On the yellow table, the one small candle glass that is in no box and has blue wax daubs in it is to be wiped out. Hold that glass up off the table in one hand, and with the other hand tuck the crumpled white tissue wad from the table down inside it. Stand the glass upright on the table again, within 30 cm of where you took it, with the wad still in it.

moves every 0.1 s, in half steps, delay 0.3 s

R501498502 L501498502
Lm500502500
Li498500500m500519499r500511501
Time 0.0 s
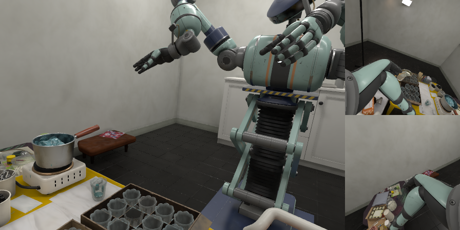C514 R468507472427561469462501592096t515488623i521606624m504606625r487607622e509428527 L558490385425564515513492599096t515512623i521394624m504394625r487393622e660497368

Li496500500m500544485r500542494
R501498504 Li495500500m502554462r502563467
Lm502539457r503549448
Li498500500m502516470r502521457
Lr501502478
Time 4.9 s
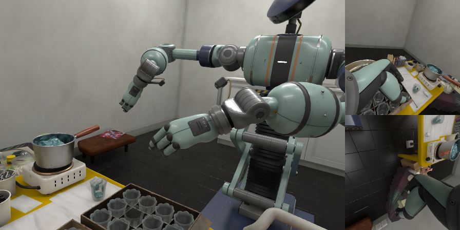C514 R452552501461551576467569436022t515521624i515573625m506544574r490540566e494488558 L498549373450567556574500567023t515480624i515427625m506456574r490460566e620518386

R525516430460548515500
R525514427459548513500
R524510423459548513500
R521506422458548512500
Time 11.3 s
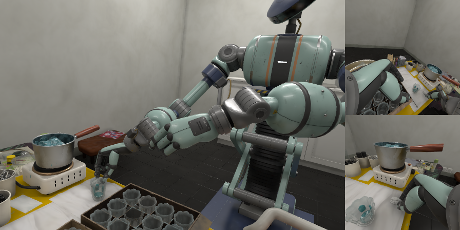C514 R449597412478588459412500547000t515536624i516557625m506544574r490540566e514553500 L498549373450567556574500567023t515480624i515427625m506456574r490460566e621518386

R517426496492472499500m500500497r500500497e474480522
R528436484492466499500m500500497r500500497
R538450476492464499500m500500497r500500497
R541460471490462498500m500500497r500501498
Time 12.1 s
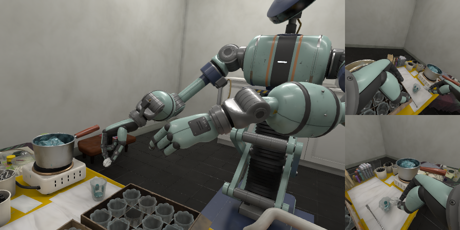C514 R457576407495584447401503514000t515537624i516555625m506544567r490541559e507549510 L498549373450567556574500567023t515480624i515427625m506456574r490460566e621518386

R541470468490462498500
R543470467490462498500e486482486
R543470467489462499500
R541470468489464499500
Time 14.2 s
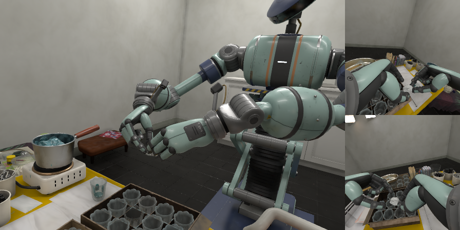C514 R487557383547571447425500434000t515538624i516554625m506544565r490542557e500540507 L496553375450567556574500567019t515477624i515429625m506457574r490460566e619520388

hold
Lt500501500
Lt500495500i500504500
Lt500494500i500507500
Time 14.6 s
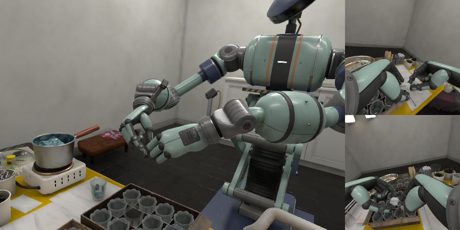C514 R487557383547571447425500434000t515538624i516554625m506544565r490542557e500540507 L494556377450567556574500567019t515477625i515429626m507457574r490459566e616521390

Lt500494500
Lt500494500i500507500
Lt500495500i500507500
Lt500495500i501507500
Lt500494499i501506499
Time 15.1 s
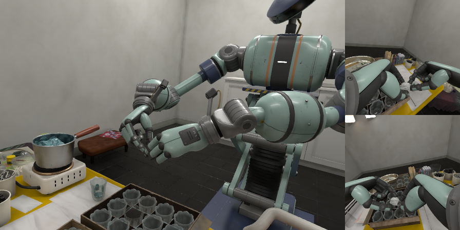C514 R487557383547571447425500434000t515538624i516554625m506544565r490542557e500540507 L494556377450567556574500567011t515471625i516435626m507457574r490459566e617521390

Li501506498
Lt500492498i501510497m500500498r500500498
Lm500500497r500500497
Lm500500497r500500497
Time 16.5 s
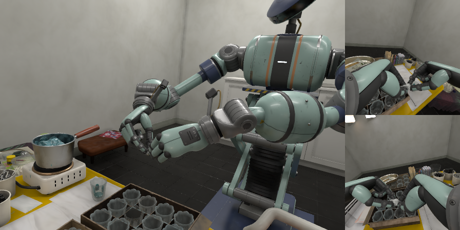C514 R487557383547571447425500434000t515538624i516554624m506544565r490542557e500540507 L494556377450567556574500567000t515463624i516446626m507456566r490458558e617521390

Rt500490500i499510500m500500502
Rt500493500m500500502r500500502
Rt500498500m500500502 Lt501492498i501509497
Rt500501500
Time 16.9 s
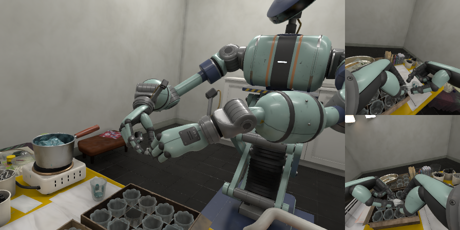C514 R487557383547571447425500434012t515528625i516566625m506543571r490540565e500540507 L494556377450567556574500567000t514463624i516446626m507455564r490458557e617521390

Rm500500502 Lt501491498
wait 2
Rm500501501 Li502509497
R497496505 Lt502490497
R490492513
R481484521
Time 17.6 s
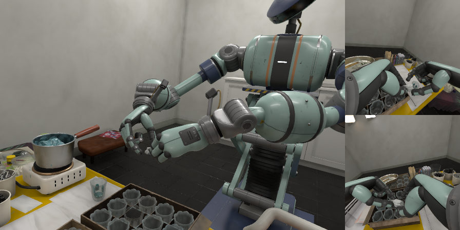C514 R487557383547571447425500434016t515525624i515569625m507543574r490540566e500540507 L494556377450567556574500567000t514463625i516446626m507455564r490458557e617521390

R475480529
R464474538500502500500t500495500i500504501
R453472550500506500500t500492500i500508501
R450486552501516502500t500489500i500510500 L504494505497502500500
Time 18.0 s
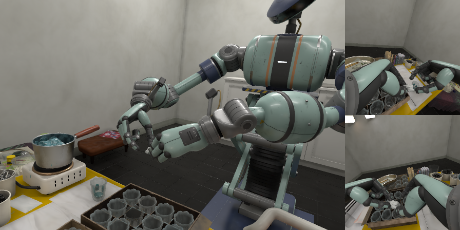C514 R485555385547571447425500434016t515525624i515569625m507544575r490540566e499539508 L494556377450567556574500567000t514463625i517446626m507455564r490458557e617521390

R453512550501528502500t500489500i500511500 L504492505493504501500
R462532542501534502500t500489500i500511500 L504484502488508502500
R468542537503536500500t500489500i500511500 L506478498483512501500e481482505
R471544534504536502500t500489500i500510500 L505472496477516501500e478470502
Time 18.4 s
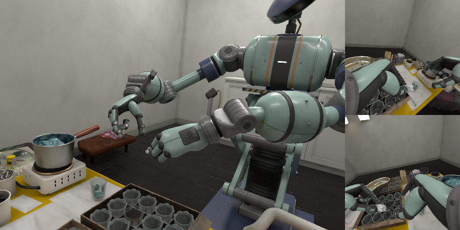C514 R475551394544571445422500438028t515517625i515577626m507544575r490540566e496535516 L494556377451567555575500566000t514463625i517446626m507455564r490458557e616521390

R472544532503536503500t500489500i500510500 L505468493473518502500e480466501
R473544530501536502500t500489500i500510500 L505466493471520503500e480468504
R476540528501532502500t500490499i500510499e522530489 L506466495471520503500e478468505
R481532524503526500500t500492498i500507498e517522486 L505466496471520503500e478470508
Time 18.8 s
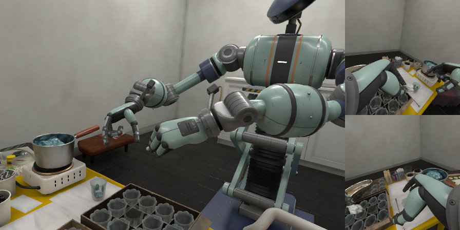C514 R466560403525573437407500463052t515501625i515593626m507544575r490540566e499539523 L494552375455574550581510558000t514463625i517446626m507455564r490458557e616517389

R487520516503518500500 L506466495469520503500e477472506
R492510509501510502500 L506468495469522503500e478472511
L506466495470522502500e477472514
Ri500504499 L505466496471520503500e475476513
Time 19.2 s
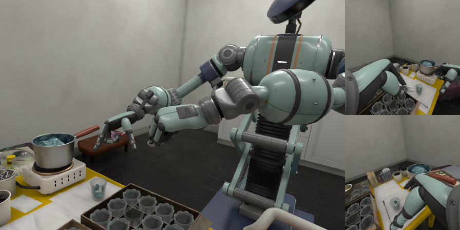C514 R461569408511574434401500483069t515489623i515603625m507544575r490540566e504545525 L494546373460583540588523541000t514463625i517446626m507455564r490458557e615510387

L506468498471520503500e475482513
L506468498473520502500
L506472498474518501500
L506478501478514502500e479490515
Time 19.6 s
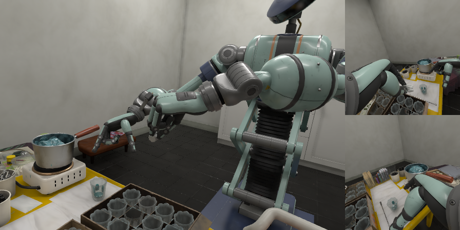C514 R460569409509574434401500486071t514488623i515604624m507544575r490540566e505546525 L494540370463589527592532521000t514463625i517446626m507455564r490458557e613503386

L507482502486510502500e480488514
L507488502493504501500
L507494505496502501500
L507496505
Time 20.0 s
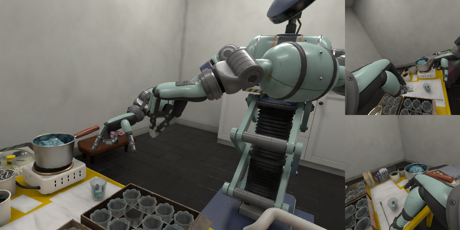C514 R460569408509574434401500486072t515488623i515606624m507544575r490540566e505546525 L494536369465592516594535504000t514463625i517446626m507455564r490458557e612499387

L507496505
hold
hold
hold
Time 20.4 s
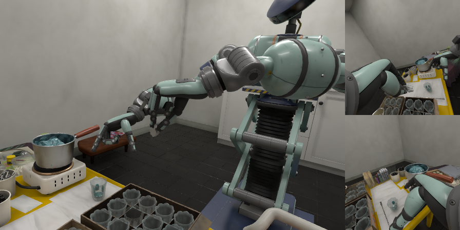C514 R460569408509574434401500486072t515488623i515606624m507544575r490540566e505546525 L494535368465592514593535502000t514463625i517446626m507455564r490458557e612497386

Ri503500500m499501511
Ri506500500m498509531
Ri507501500m499537546
Ri505501500m501559536
Rm502544516
Rm501526501
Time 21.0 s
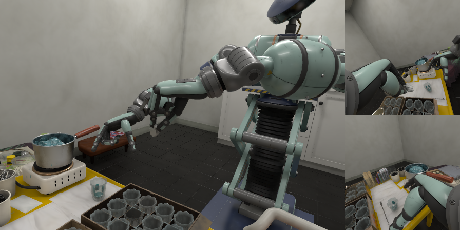C514 R460569408509574434401500486072t515488623i518605624m506545590r490540566e505546525 L494535368465592514593535502000t514463625i517446626m507455564r490458557e612497386

Rm500510499
hold
hold
hold
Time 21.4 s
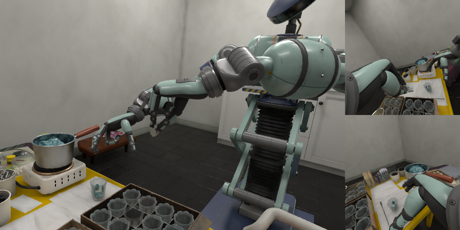C514 R460569408509574434401500486096t515488623i523606624m506600625r490540566e505546525 L494535368465592514593535502000t514463625i517446626m507455564r490458557e612497386

hold
hold
hold
hold
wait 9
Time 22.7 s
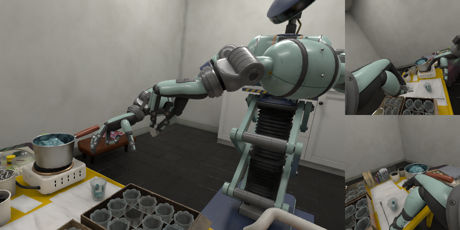C514 R460569408509574434401500486096t515488623i523606624m506606625r490540566e505546525 L494535368465592514593535502000t514463625i517446626m507455564r490458557e612497386

hold
R497506497t500506501i500494501m500498500
R494516492t500510501i500490501m500494500
R487526485t500512501i500489501m500491500
R482530481500502500500t500511500i501490500m500490500
R479532478t500511500i501490500m500490500
R481534480t500506500i500494500m500489500
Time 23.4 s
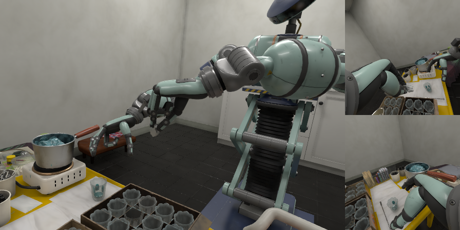C514 R459572407509574434401500486089t515496624i523598625m506601625r490540566e505547524 L494535368465592514593535502000t514463625i517446626m507455564r490458557e612497386

R484526484t500506500i500494500m500495500
R489518491m500495500
R496508495i500498500m500499500
Rt501509500i500496500m500495500r500501499
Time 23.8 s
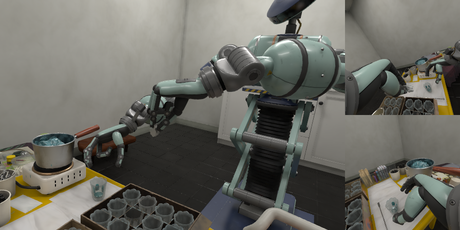C514 R455578403509574434401500487067t515507624i524587625m506590625r490540566e506549517 L494535368465592514593535502000t514463625i517446626m507455564r490458557e612497386

Rt500500501i500499500m500498500r500501500
Rt500498500m500498500
R501500502t500497500i500500501m500499500r500500501
R500506497
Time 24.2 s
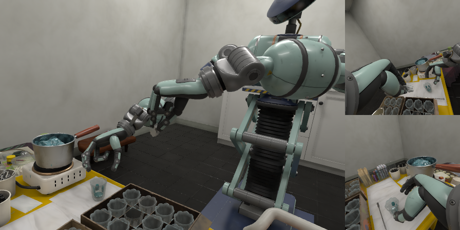C514 R453581401509574434401500487054t515514624i524582625m506584625r490540565e507549515 L494535368465592514593535502000t514463625i517446626m507455564r490458557e612497386

R502514490i500499500
R503524482
R505532475
R505534472
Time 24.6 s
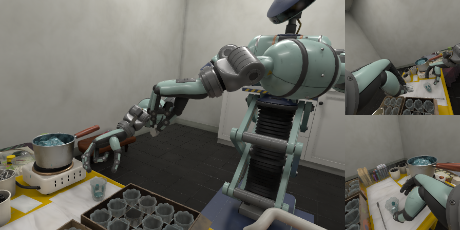C514 R453582401509574434401500487057t515511624i524583626m506583625r490541566e507549514 L494535368465592514593535502000t514463625i517446626m507455564r490458557e612497386

R505530475t500502500i500498500m500499500
R503522482t500505500i500495500m500495500
R504516486i500495500
Rt500505500i500495500m500495500
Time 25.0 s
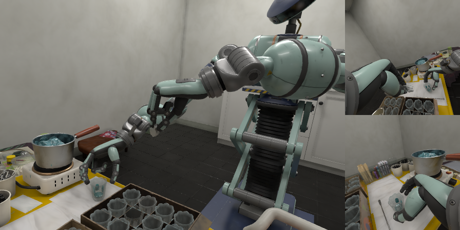C514 R454589395509574434401500487056t515511624i524582625m506583625r490541566e509551508 L494535368465592514593535502000t514463625i517446626m507455564r490458557e612497386

Rt500504500i500495500m500495500
Rt500504500i500495500m500496500
Rt500504500i500495500m500496500
R501498502t500504500i500495500m500496500
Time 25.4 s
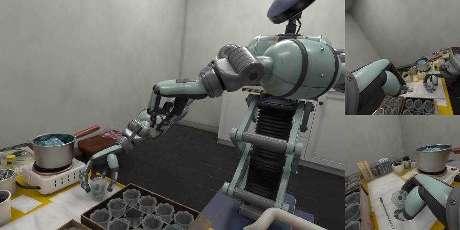C514 R454592392509574434401500487045t515517624i524576625m506577625r490541566e511552504 L494535368465592514593535502000t514463625i517446626m507455564r490458557e612497386

Rt500504500i500495500m500496500
Rt500499500i499500500m500496500
R503496503m500496501
R503486503m501496500
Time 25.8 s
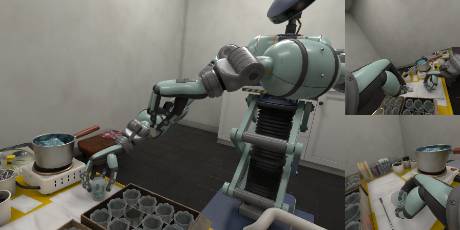C514 R454592392509574434401500487037t515520625i524571626m506572625r490541566e511552504 L494535368465592514593535502000t514463625i517446626m507455564r490458557e612497386

R503474503m501495500e490486488
R507454499502500499500t500508499i500496499m500498499r500500499
R517438496503496500500t501514498i500494499m499497498r500500497
R539432491506492501500
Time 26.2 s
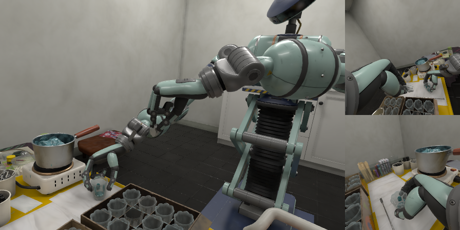C514 R454591392509574434401500487036t515518625i523571626m506567626r490541566e511552504 L494535368465592514593535502000t514463625i517446626m507455564r490458557e612497386

R560434484508488501500t502513497i500493498m500496498r500500497
R574438480511484504500t502513497i499491498m500495498r500500497
R579440479511482504500t502514497i499490498r500500497 L505496506
R580440477511482504500t502516496i498489497m500494498r500500497e492482462 L503500510
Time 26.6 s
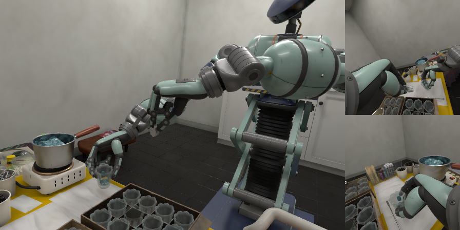C514 R458581391510576436401500484031t515522624i524571626m506566625r490541564e508549505 L494535368465592514593535502000t514463625i517446626m507455564r490458557e612497386

R579440479513482503500r500500497 L500504518500498500500
R573444481513484503500 L496512529
R566450482510486502500r500501498 L494516536
R549464487507490502500 L496516532
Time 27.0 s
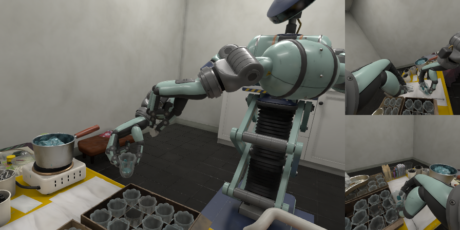C514 R474568386516581444404499473030t515523624i524570625m506566624r490541560e506547502 L494535369465592514593535502000t514463625i517446626m507455564r490458557e612497386

R530476493503492500500 L498510523
R516488497502496499500t502517496r499501499
L505498509
hold
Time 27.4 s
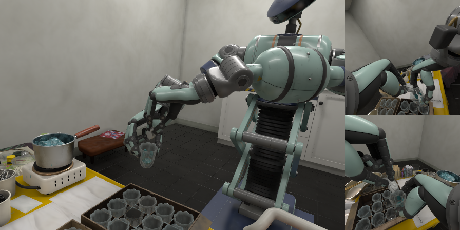C514 R487558382519585452407500463030t515523624i523570625m506565624r490542557e506544496 L492539374465592514594535502000t514463625i517446626m507455564r490458557e611498387

hold
L507508502
L506520501
L505526503
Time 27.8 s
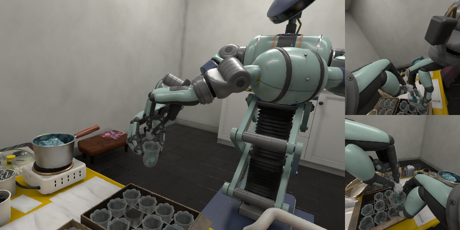C514 R489557382520586453408501462030t515523624i523570625m506565624r489543556e506543495 L491540375465592514594535502000t514463625i517446626m507455564r490458557e611499387

L504522507
L505520512
L506520513
L506516513
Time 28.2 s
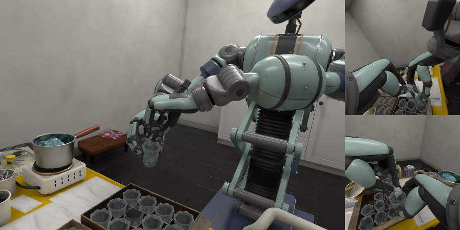C514 R489557382520586453408501462030t515523624i523570625m506565624r489543556e506543495 L491544375465592514594535503000t514463625i517446626m507455564r490458557e611502388

L506514513t502491497
Lt502495498i500504498m500501502r500500502
Lt502504499i499495499m499500506r500501505
L507490505t501509500i498488500m499499507r500500506
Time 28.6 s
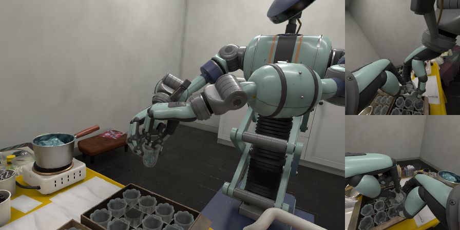C514 R489557382520586453408501462030t515523624i523570625m506565624r489543556e506543495 L491549376465592514594535503000t514463625i517446626m507455564r490458557e610505389

L507488505t501509500i498488500m500500503r500501506
L508488504t500509500i498490499m500500502r500501504
L507486502t500508500i500496499m500500502
Rt503517496m500496499r500501499 L508484501i500499500m500500502
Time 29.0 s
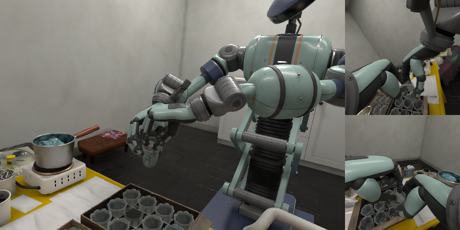C514 R489557382520586453408501462030t515523624i523570625m506565624r489543556e506543495 L491549377465592514594535502005t515467624i516439625m506455571r490459563e610505389

L510482502t500506501i500501501
L510476499m500501501
L509470498t500501501
L510466497t500497500m500501501
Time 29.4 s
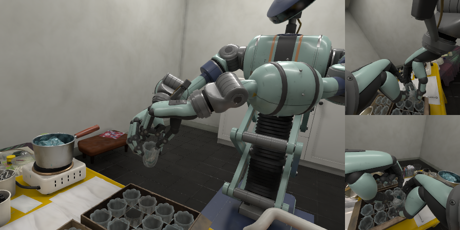C514 R489557382520586453408501462030t515523624i523570625m506565624r489543556e506543495 L491548376465592514594535502015t515474624i515432625m506455573r490460566e611504389

L510466497t500496500m500500501
L509472495e484488508
L507480499e483494511
L506486501499498498500
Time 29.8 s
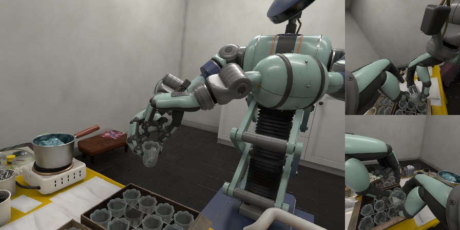C514 R489557382520586453408501462030t516523624i523570625m506565624r489544555e506543495 L492542375465592514594535502015t515475625i515433626m506457574r490460566e612501387

hold
L505496506500500500500
L505496506
hold
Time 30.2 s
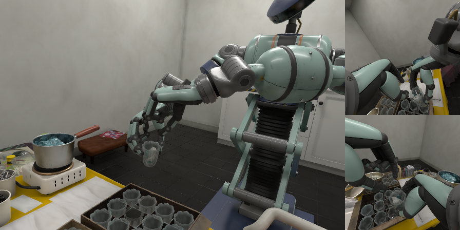C514 R489557382520586453408501462030t516523624i523570625m506565624r489544555e506543495 L493539373465593514594535503013t515473625i515433626m506456574r490460566e612498386

hold
Lt515493500i500493501m500501504r500500501
Lt539476492i499462496m498491530r500501516
Lt548458476i507437483m496448551r497475548
Lt533446461i510440474m495405530r493423546
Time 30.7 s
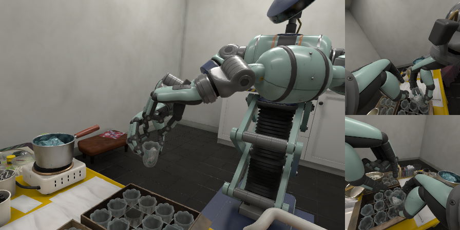C514 R489557382520586453408501462030t516523624i523570625m506565624r489544555e506543495 L493539373465593514594535503013t515473625i515433626m506456574r490460566e612498386

Lt501445456i509467480m500408498r493403515
Lt491465471i506488489r496428485
Li503495495m503484489
Lt495498499i498507507m501500499r500490491
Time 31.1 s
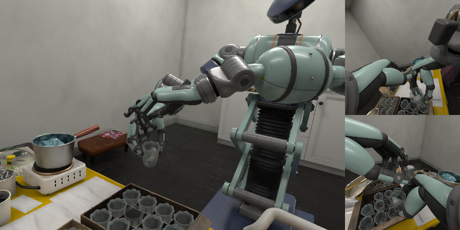C514 R489557382520586453408501462030t516523624i523570625m506565624r489544555e506543495 L493539374465593514594535503029t568432602i521373612m502404627r487432617e612498386

Lt497513509i491537524m499543517r501519512
Lt491528514i491570527m500588501r504567516
Lt480540509i495573514m502591464r507594483
Lt469544499i500553500m503554454r506571449
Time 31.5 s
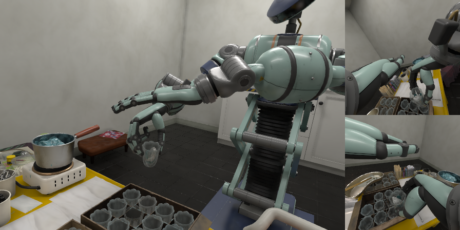C514 R489557382520586453408501462030t516523624i523570625m506565624r489544555e506543495 L493539374465593514594535503026t558398574i525361602m504353609r482359602e612498386

Lt477530494m502515471
Lt486516495m500503491
Lt495504497i500504499m500501494r500500494
L505498506t498502499i500502499m500500495r500500498
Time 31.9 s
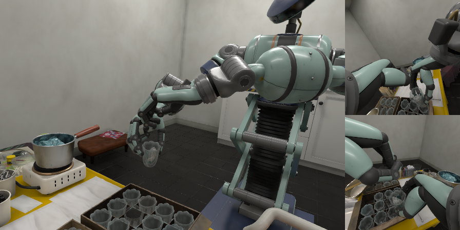C514 R489557382520586453408501462030t516523624i523570625m506565624r489544555e506543495 L493539373465593514594535503000t537438587i517442627m506455587r489456589e612498386

L506506510t498502499i500502499
L506518516
L507532520t499500499i500498501
L506538523t499499499i500498501
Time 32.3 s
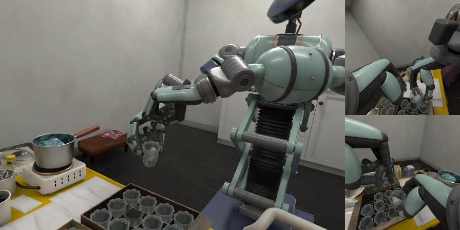C514 R489557382520586453408501462030t516523624i523570625m506565624r489544555e506543495 L493539373465593514594535503000t523455582i517451625m506457575r490460566e612498386

L505534519
L506528513
L505524512
L503524510
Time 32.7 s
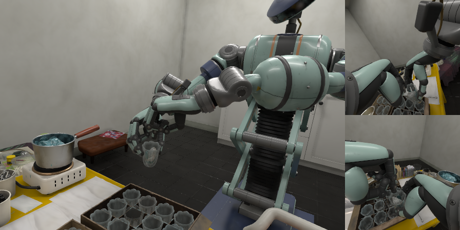C514 R489557382520586453408501462030t516523624i523570625m506565624r489544555e506543495 L493546377465593514594535503000t522456581i518453624m506457574r490460566e613502386

L503522510
L504518507
L505508506
L507498505
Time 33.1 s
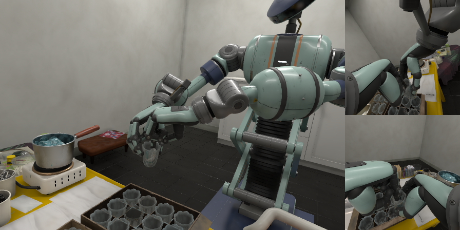C514 R489557382520586453408501462030t516523624i523570625m506565624r489544555e506543495 L493552378465593515594535503000t521456580i518452625m506457574r490460566e612506388

L507486502i499500500
L507474502
L507460499
R500498503 L510448497e494480499
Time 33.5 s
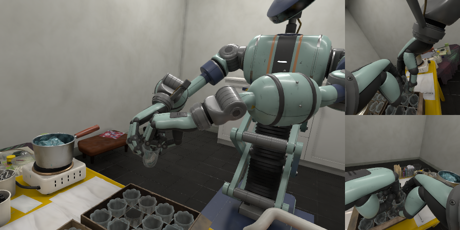C514 R489557382520586453408501462030t515523624i523570625m506565624r489544555e506543495 L493555379465593515594535503000t521456580i518452625m506457574r490460566e612508388

R492504506498502501500 L519446495e505472491
R479512510497504500500 L532450491e517480483
R459526516493510498500t501517496i499488498m500497500 L552456485e541484471
R441536523490514498500 L573460481e562486461
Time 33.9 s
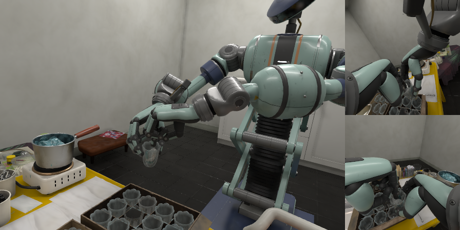C514 R489557382520586452408501462030t516523624i523570625m506565624r489544555e506543495 L493548377465593514594535503000t521456580i517452625m506457574r490460566e613503386

R429546528490516498500 L578466481
R421548530489516499500e503506519 L571472485
R418550530487518497500e504506515 L552480490
R421552530487518497500e506508508 L533486496
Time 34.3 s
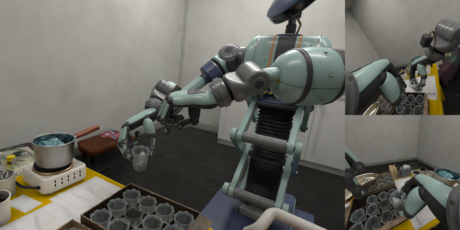C514 R481563384518583448405500468030t515523624i524570626m506566625r489544555e506545499 L503539373465593514594535503000t521456580i517452625m506457574r490460566e624496378

R428552526490516498500 L516492500
R438552523492514499500
R460552515494510499500
R481554511t504517496i498488496m500496498
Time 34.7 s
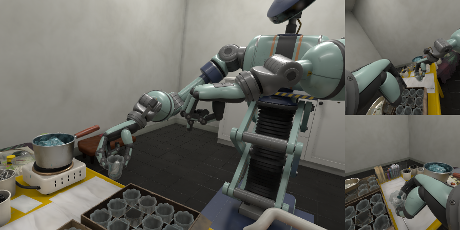C514 R464573390512578439402500480030t514523624i524570626m506566625r489544555e506547506 L514535370465593514594535503000t521456580i517452625m506457574r490460566e636493373

R494542505497502500500
R500530503 L504498505
R501516502
R503504503
